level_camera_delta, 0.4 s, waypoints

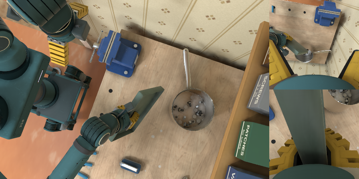R -19 860 -18, 52 82 25, 70 -24 -67, 3. L -151 540 170, 0 100 0, 34 0 94, 87. Camera 1985, -1 100 8, 100 1 0

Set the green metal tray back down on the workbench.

R419584512461465508497 L500500500500500500501
